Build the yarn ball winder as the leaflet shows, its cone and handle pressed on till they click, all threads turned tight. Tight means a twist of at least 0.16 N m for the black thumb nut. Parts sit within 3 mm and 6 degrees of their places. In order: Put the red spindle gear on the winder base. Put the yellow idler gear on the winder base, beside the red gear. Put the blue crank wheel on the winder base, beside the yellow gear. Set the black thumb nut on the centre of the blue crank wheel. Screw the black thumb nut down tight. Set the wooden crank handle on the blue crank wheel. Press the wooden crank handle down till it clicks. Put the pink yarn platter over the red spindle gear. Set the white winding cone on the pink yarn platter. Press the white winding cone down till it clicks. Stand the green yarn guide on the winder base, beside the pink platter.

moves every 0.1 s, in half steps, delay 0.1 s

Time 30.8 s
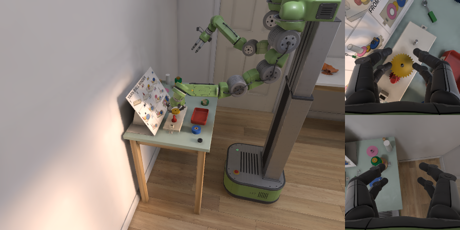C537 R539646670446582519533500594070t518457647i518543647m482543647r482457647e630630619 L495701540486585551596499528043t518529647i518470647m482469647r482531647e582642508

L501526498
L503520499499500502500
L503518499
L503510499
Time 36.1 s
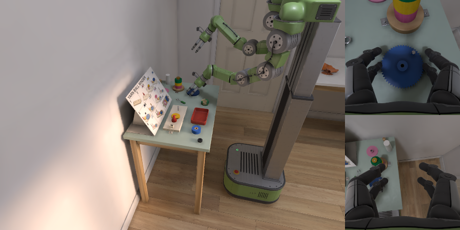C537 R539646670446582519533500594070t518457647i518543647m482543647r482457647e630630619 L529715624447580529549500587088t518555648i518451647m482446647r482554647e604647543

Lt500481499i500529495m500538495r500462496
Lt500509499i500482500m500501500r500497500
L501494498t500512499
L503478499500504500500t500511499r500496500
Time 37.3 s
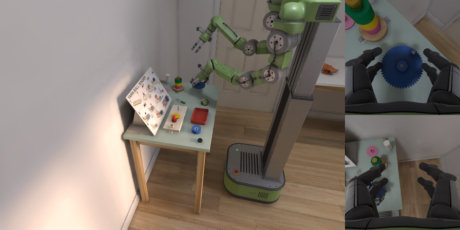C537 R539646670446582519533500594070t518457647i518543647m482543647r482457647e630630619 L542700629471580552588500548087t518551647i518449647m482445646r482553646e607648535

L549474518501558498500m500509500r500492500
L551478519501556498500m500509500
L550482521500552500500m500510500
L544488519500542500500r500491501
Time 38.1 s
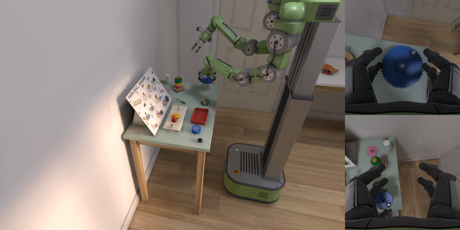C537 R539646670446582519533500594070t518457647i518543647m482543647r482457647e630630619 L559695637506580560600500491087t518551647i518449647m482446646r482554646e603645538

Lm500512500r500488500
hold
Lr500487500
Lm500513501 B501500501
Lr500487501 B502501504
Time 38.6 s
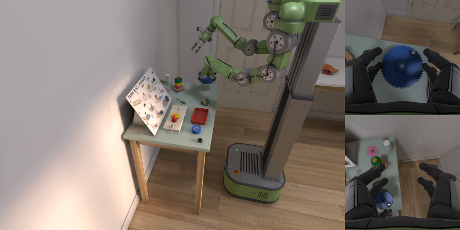C537 R539646670446582519533500594070t518457647i518543647m482543647r482457647e630630619 L559695637506580560599500490087t518551647i518449647m482446646r482554646e603645538

Lm500514501r500486501 B503502507
Lm500514500 B503502509
Lm500515500r500485500 B504502511
B505503514
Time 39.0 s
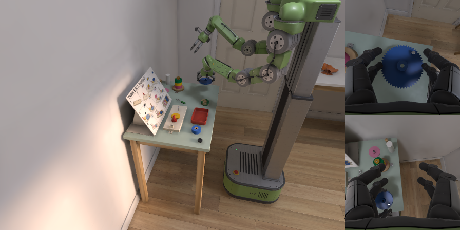C537 R536646668446582518532500595070t518457647i518543647m482543647r482457647e627630618 L557695635505580560600500492087t518551647i518449647m482446647r482554646e602645537

B506504515
Lm500516500r500484500 B507504516
B507504517
B507503517
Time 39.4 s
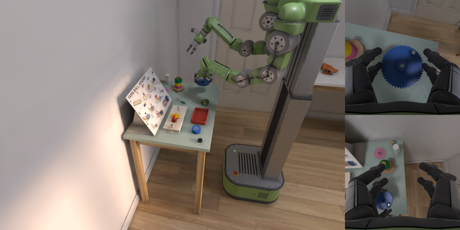C537 R527646660445582515527500596070t518457647i518543647m482543647r482457647e622630616 L550695629502580560600500496087t518551647i518449647m482447647r482553646e600645534

Lm500517500r500483500 B506503517
B506504516
Lr500482500 B506504515
Lm500518499 B506503513
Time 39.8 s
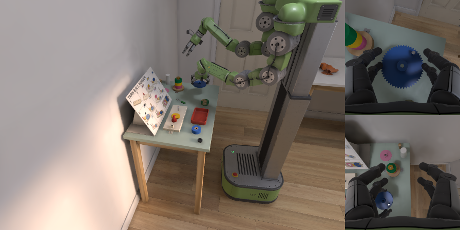C537 R519646653444582513522500598070t518457647i518543647m482543647r482457647e615630613 L543695622499580560600500501087t518551647i518449647m482447647r482553646e598645530

B505502512
Lr500481500 B503502510
Lm500519500 B502502507
B502501504
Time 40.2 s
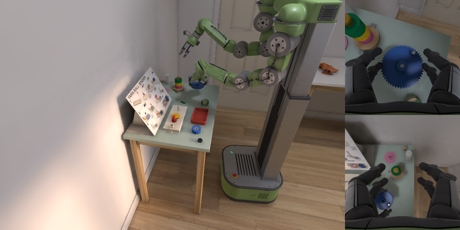C537 R513646648444582511519500598070t518457647i518543647m482543647r482457647e611630611 L538695618497580560600500505087t518551647i518449647m482447646r482553646e597645527

Lr500480500
Lm500520500 B501500502
Lr500479500 B501501504
B502501506
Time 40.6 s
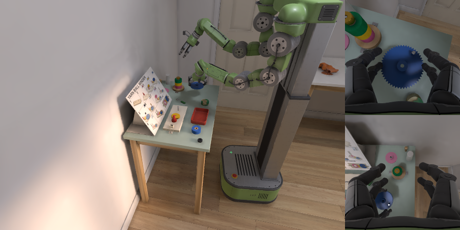C537 R512646647444582510518500598070t518457647i518543647m482543647r482457647e610630610 L538695617497580560600500505087t518551647i518449647m482447646r482553646e596645527

B503502509
Lm500521500r500478500 B505503511
B506503513
Lm500522500 B506503515
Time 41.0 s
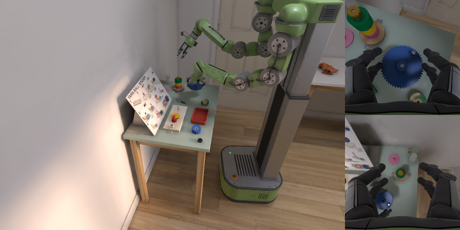C537 R508646642443582509515500599070t518457647i518543647m482543647r482457647e607630609 L534695613495580560600500508087t518551647i518449647m482447646r482553646e595645525

B506503516
Lr500477499 B506504517
Lm500523500 B507504517
B507504517
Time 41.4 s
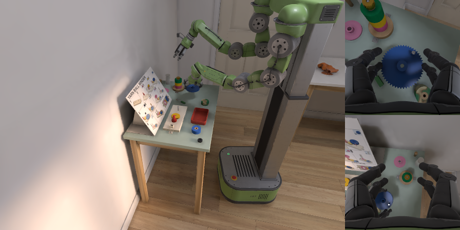C537 R501646634443582506511500599070t518457647i518543647m482543647r482457647e601630605 L528695606492580560599500513087t518551647i518449647m482447646r482553646e594645521

B507504517
L501498498m500524499 B506504516
Lr500476499 B506503515
Lm500525499 B505503513
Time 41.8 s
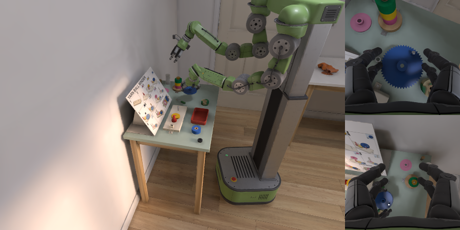C537 R494646625443582503506500600070t518457647i518543647m482543647r482457647e595630601 L522695599489580559598500518087t518551647i518449647m482447646r482553646e592645517

B505502512
Lr500475499 B504502510
Lm500526499 B503502507
B502501504
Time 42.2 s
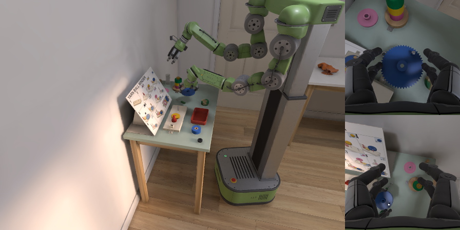C537 R489646619443582501502500600070t518457647i518543647m482543647r482457647e591630599 L519695594487580559598500521087t518551647i518449647m482447646r482553646e591645514

B501500502
Lm500527499r500474499 B500500502
B501501504
B502502506
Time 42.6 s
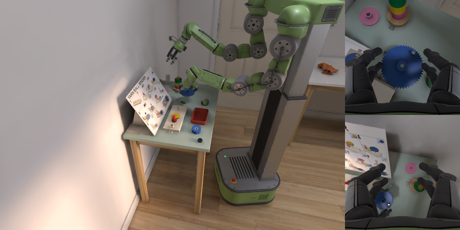C537 R488646618443582501502500600070t518457647i518543647m482543647r482457647e590630598 L518695593487580559598500522087t518551647i518449647m482447646r482553646e591645513

B504502509
Lm500528498r500473498 B505502511
B505503513
B506504515
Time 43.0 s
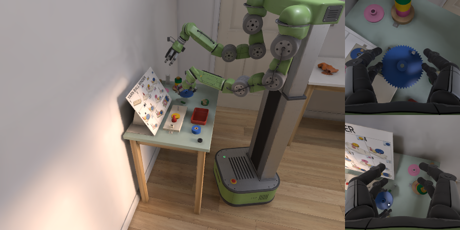C537 R485646612443582499499500600070t518457647i518543647m482543647r482457647e588630596 L515695588485580558597500525087t518551647i518449647m482447646r482553646e590645511

Lm500529498 B506504516
Lr500472498 B507503517
B507503517
B507504517
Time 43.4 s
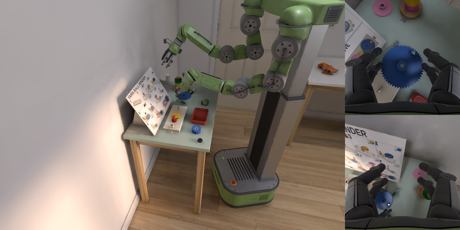C537 R479646603443582497494500600070t518457647i518543647m482543647r482457647e583630592 L510695580482580558596500529087t518551647i518449647m482447646r482553646e589645507

Lm500530498 B506504516
Lr500471498 B505503515
B505503513
Lm500531497 B505503511
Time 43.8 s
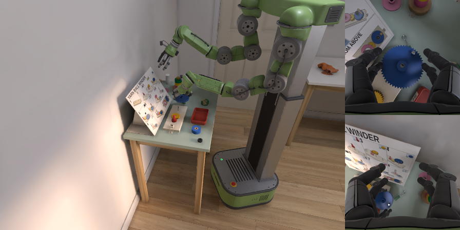C537 R474646595443582494490500599070t518457647i518543647m482543647r482457647e578630587 L507695573480580557594500533087t518551647i518449647m482447646r482553646e589645503

B504502509
Lr500470498 B502501506
Lm500531497 B501501503
B501500502
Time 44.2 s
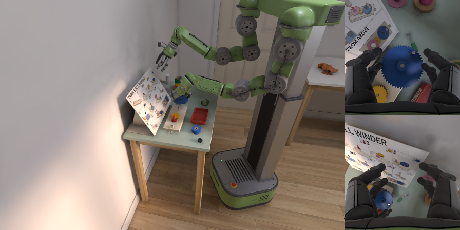C537 R471646589443582493487500599070t518457647i518543647m482543647r482457647e575630584 L504695569479580556593500536087t518551647i518449647m482447646r482553646e588645501

Lm500532497 B502501504
Lr500469497 B503502508
B505503512
B506503515
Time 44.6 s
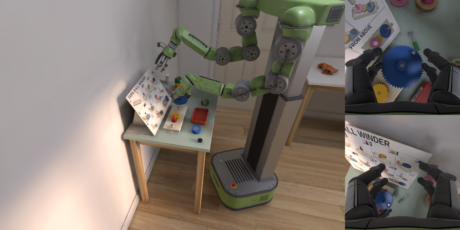C537 R470646586443582492486500599070t518457647i518543647m482543647r482457647e574630583 L503695566477580556593500537087t518551647i518449647m482447646r482553646e588645499

Lm500533497 B506503515
Lr500468497 B505503513
B504502510
B502501506
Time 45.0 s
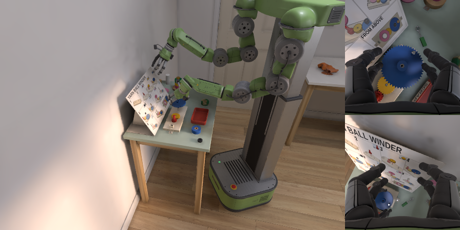C537 R465646577444582489481500598070t518457647i518543647m482543647r482457647e570630579 L500695558475580555591500541087t518551647i518449647m482447646r482553646e587645496

hold
Lm500534496r500467497
hold
hold
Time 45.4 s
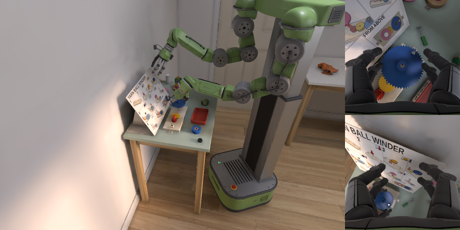C537 R465646576444582489481500598070t518457647i518543647m482543647r482457647e569630578 L500695558475580555591500542087t518551647i518449647m482447646r482553646e587645495

hold
L501516503500498500500m500535496r500466497
L503534505
L503534505498498499500r500466496
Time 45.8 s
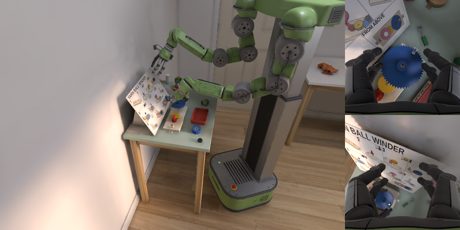C537 R465646576444582489481500598070t518457647i518543647m482543647r482457647e569630578 L500697558475580554591500542087t518551647i518449647m482447646r482553646e587645495

L502524501
L503528499r500465496
L503536497m500536496
L501536498
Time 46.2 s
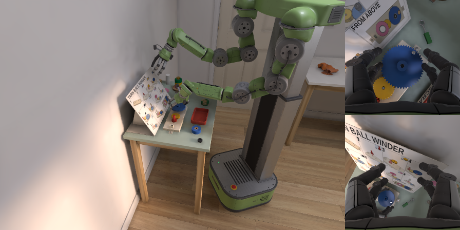C537 R465646576444582489481500598070t518457647i518543647m482543647r482457647e569630578 L500704559475581554590500543087t518551647i518449647m482447646r482553646e587646496

L503532499
L503516499r500464496
hold
Lm500537496
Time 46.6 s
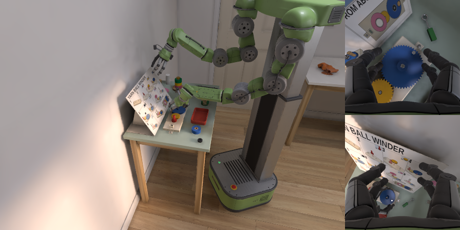C537 R465646576444582489481500598070t518457647i518543647m482543647r482457647e569630578 L499710559474580554590500543087t518551647i518449647m482447646r482553646e586647496

hold
Rt500503500i500497500m500497500r500503500 Lt500503500i500496500m500534497r500466497
Rt500508500i500492500m500492500r500508500 Lt500509500i500491500m500528500r500472500
Rt500512500i500488500m500488500r500512500 Lt500514500i500486500m500521503r500479503
Rt500511500i500488500m500488500r500512500 L503498499t500516500i500483500m500513507r500487507
Rt500511498i500485497m500485497r500515497 Lt500513500i500486500m500507507r500493507
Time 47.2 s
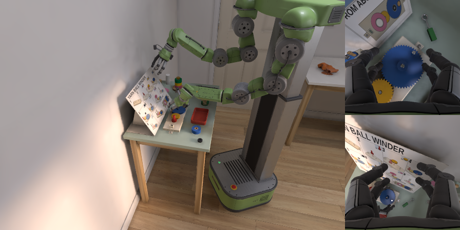C537 R465646576444582489481500598056t518464647i518536647m482536647r482464647e569630578 L499710559474580553590500543104t518560647i518440647m482447647r482554647e586647496

Rt500502500i500499500m500499500r500501500 Lt500508500m500502505r500496505
Rt500506499i500493499m500493499r500507499 L502498501i500497500m500499503r500500503
Rt500499500i500503501m500503501r500497501 L502480501m500495500r500504500
L502456494502498501500m500492498r500507499
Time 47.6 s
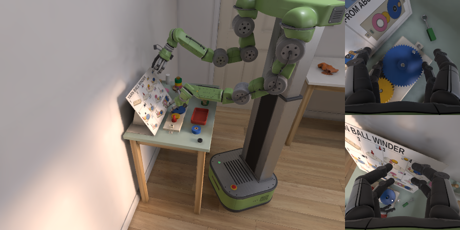C537 R465646576444582489481500598038t518473646i518527646m482527646r482473646e569630578 L500709558474581553590500543126t518574647i518426647m482445654r482556653e586647496

Rt500497501 L504446461502492501500m500487495r500514495
R508496494502498501500 L511454423500486500500m500485494r500514494
R521494473511486499500e504510493 L514466401500482500500m500488495r500511495
R537496451522470499500e511514487 L514474393500480500500r500507497
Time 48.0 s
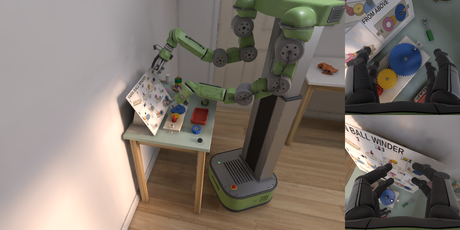C537 R465646576444582489480500598041t518471647i518528646m482528646r482472646e569630578 L500700551471580552588500548126t518574647i518426647m482433650r482567650e591647492

R551512428534450499500e523518480 L513480391500476500500
R562530415544434495500e530520478 L511482390500476500500
R566544410548424495500e530520478 L513484391500474500500
R562548413548418495500 L513486391500474500500
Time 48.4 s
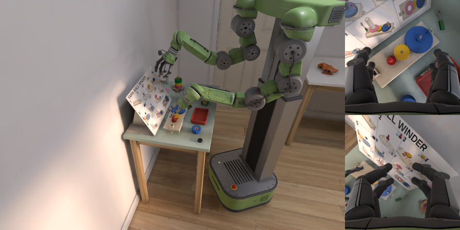C537 R475649562449585490449479583041t518471647i518528646m482528646r482472646e574634574 L502695528463580547579500562126t518574647i518426647m482427647r482574647e601649485

R559554416547414492500 L513488391498472499500
R557556422545412492500 L511488390498472499500
R554558425540410492500 L511488390500472500500
R551558428539410492500 L511490390500472500500
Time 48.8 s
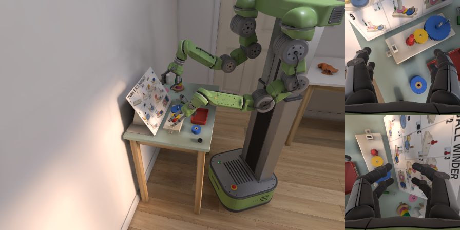C537 R488660544458591493412462528041t518471647i518528646m482528646r482472646e579638570 L504692505455580539565500576126t518574647i518426647m482426647r482574647e609649481

R550556430537410491500 L512490392498472499500
R550556432535408490500 L512492392498472499500
R550556432531408489500 L512494392498470499500
R550558432528408490500 L510492392498470499500
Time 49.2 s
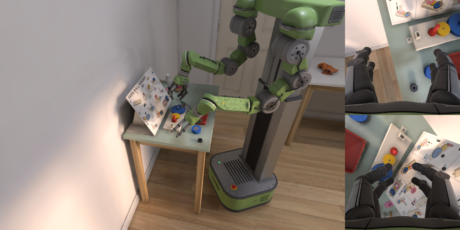C537 R498673529469595494415470457041t518471647i518528646m482528646r482472646e581641567 L506690481448580530549499587126t518574647i518426647m482426647r482574647e613649479

R549558434527406490500 L510494392500472500500
R550560432523404489500 L512496392500474500500
R550560430521404488500e494506485 L512496392498476499500e489506484
R551560428519404487500 L510496392498476499500
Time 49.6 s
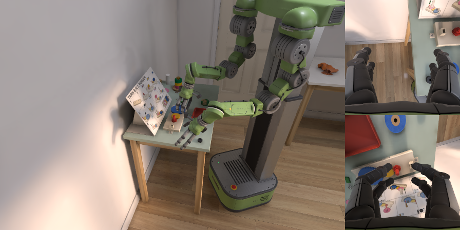C537 R509686515480598497462489408041t518471647i518528646m482528646r482471646e580644563 L508689458443580519530499595126t518574647i518426647m482426647r482574647e613648476

R554562425515404488500 L510500392498476499500
R558562420511404487500 L511502396498478499500
R560562419509408486500 L510504413498482499500
R559556418506414487500 L508504431497488501500
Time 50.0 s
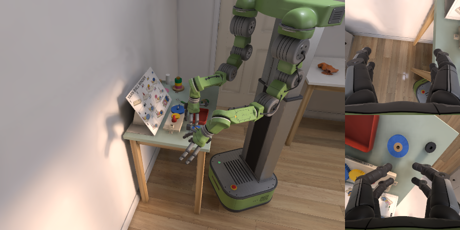C537 R520699498491600499531501405041t518471647i518528646m482529646r482471646e578645556 L509689434441580509514499599126t518574647i518426647m482426647r482574647e610649472

R552542431503432491500 L504502461497492501500
R543526447500450494500
R524512472499474496500
hold
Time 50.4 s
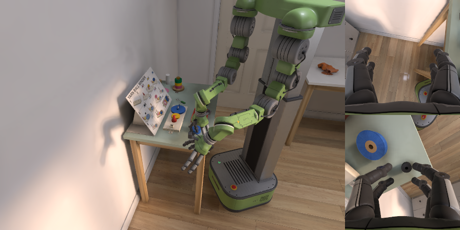C537 R531709483499600501574501433041t518471647i518528646m482529646r482471646e576645546 L510690424440580505508499600126t518574647i518426647m482426647r482574647e608648469

R501498503498500499500
L501498503
hold
hold
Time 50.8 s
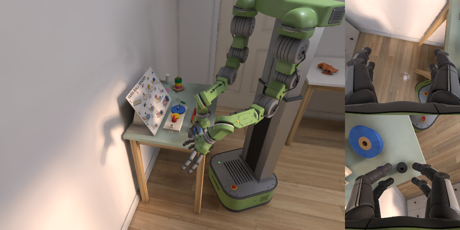C537 R532710482500600500576500435041t518471647i518528646m482529646r482471646e576645545 L510690425440580505508500600126t518574647i518426647m482426647r482574647e608648469

R501498504 L501498504
hold
R499498504
hold
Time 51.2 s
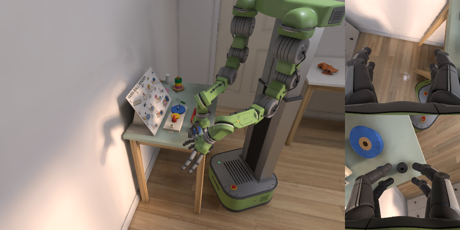C537 R532709482500600500576500435041t518471647i518528646m482529646r482471646e576645546 L510690425440580505508500600126t518574647i518426647m482426647r482574647e608648469

hold
hold
R503506503t500506499i500496500m500496500r500504500
R503514503
R503520503t500505500i500496500m500496500r500504500
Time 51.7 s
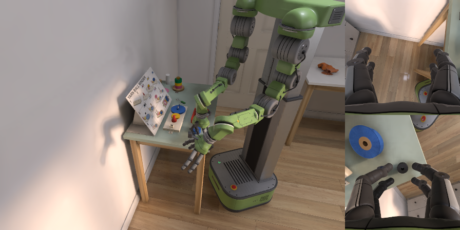C537 R532710482500600500576500435039t518473647i518528646m482528646r482472646e576646546 L510690425440580505508500600126t518574647i518426647m482426647r482574647e608648469

R501522503t500504500i500496500m500496500r500504500
R501520503t500504500i500496500m500496500r500504500
R501516503t500504500i500496500m500496500r500504500
R501514503t500504500i500496500m500496500r500504500
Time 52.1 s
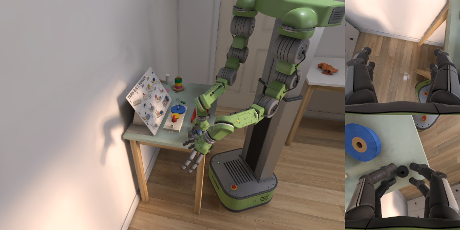C537 R532715482500600500576500435026t518480646i518522646m482522646r482478646e576647546 L510690425440580505508500600126t518574647i518426647m482426647r482574647e608648469

R501510503t500504500i500496500m500496500r500504500
R501504503t500504500i500496500m500496500r500504500
Rt500504500i500496500m500496500r500504500
Rt500504500i500496500m500496500r500504500
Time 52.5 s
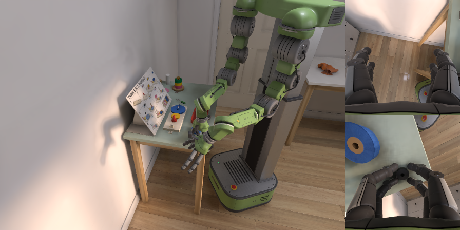C537 R532717482500600500576500435017t518485646i518518646m482518646r482482646e576647546 L510690425440580505508500600126t518574647i518426647m482426647r482574647e608648469

Rt500504500i500496500m500496500r500504500
Rt500504500i500496500m500496500r500504500
Rt500504500i500496500m500496500r500504500
Rt500504500i500496500m500496500r500504500
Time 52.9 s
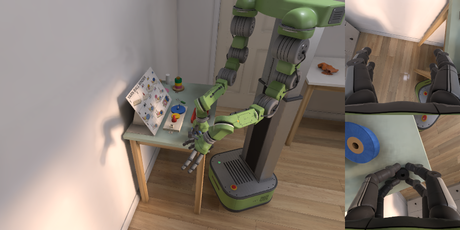C537 R532717482500600500576500435007t518490646i518513646m482513646r482487646e576647546 L510690425440580505508500600126t518574647i518426647m482426647r482574647e608648469

R501496503500498500500t500504500i500495500m500496500r500504500
R499476508500494500500t500502499i500496499m500496499r500504499
R493456521500488500500t500505497i500491496m500490496r500510496
R478448554500472500500t500509495i500485492m500484492r500516492
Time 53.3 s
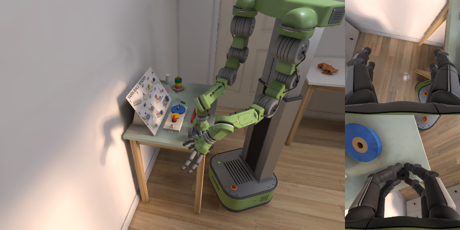C537 R532714483500600500578500437002t518492646i518511647m482511647r482489647e576647546 L510690425440580505508500600126t518574647i518426647m482426647r482574647e608648469

R463454587500456500500
R457462604500444500500t500509496i500487494m500487494r500513494
R456470608500438500500
R455476605502436501500 L501498503
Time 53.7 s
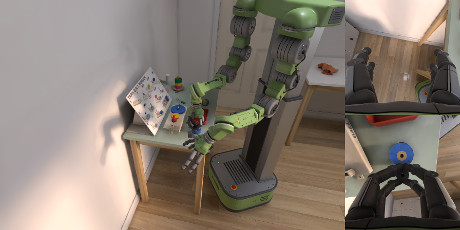C537 R524705501500600499594500467000t519495645i518507645m482507645r482493645e578648555 L510690425440580505508500600126t518574647i518426647m482426647r482574647e608648469

R456478601502438501500
R459482600502438501500
R458484602502436501500
R458486602502436501500
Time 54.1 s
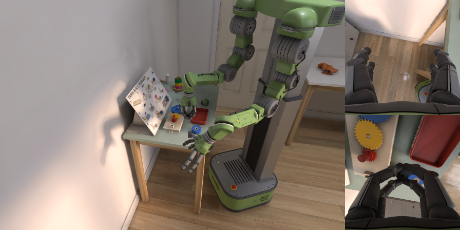C537 R515700522500600499599500512000t519495645i518507645m482506644r482494644e579649564 L510690425440580505508500600126t518574647i518426647m482426647r482574647e608648469

R457490606502438501500
R453494609502440501500
R455496605502444501500
R462500589502456501500
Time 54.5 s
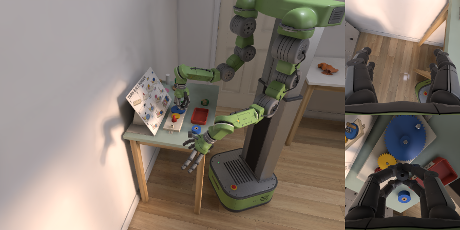C537 R507699542500600499587500550000t519495645i518507645m482506644r482494644e577651569 L510690425440580505508500600126t518574647i518426647m482426647r482574647e608648469

R472504566502468501500
R486504537
R498502514501494503500
R502498501
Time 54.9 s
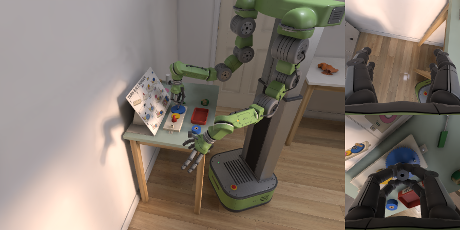C537 R500699556500600500572500569000t519495645i518507645m482506644r482494644e574652571 L510690425441580505508500600126t518574647i518426647m482426647r482574647e608648469

hold
Re491518497
hold
R501506503t499507497i500488495m500490496r500510496
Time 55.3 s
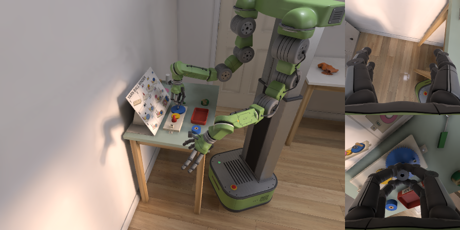C537 R501699556500600500572500570000t519495645i518507645m482506644r482494644e575653571 L510690425440580505508500600126t518574647i518426647m482426647r482574647e608648469

R501516503501500498500t499503499i500494498m500495499r500505499
R501520503t499497501i500500501m500502501r500498501
R501518503t499496501i500502501m500504501r500496501
R502516501t499496501i500502501m500504501r500497501
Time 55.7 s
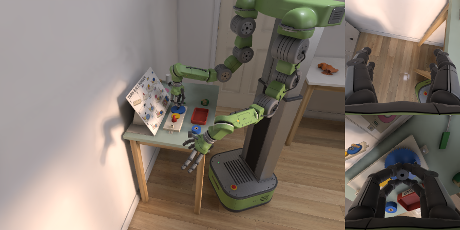C537 R500702556501600501572499569000t519494646i518508646m482507646r482493646e574654571 L510690425441580505508500600126t518574647i518426647m482426647r482574647e608648469

R502514501t499496501i500502501r500497501
R504514501500524500500i500502501
R501508503500566500500i500502501
R499500502500596500500m500501501r500499501
